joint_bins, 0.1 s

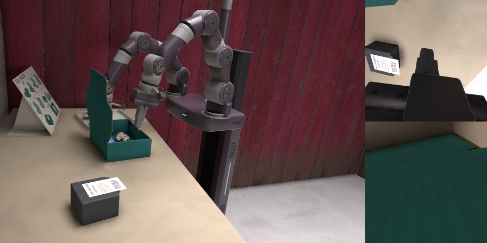R joints -11 40 22 86 0 32 11, 487 -108 45, 0 0 -100, -1 -100 0, 51. L joints 9 13 15 106 5 34 -104, 465 246 210, 21 -1 -98, -98 1 -21, 0. Torso joints 672. Base. Camera 859 1165 551, -51 -80 -30, -86 50 11

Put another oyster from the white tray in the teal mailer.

128 129 128 127 128 127 128 116 128 128 128 128 128 128 128 0 128 128 128 128
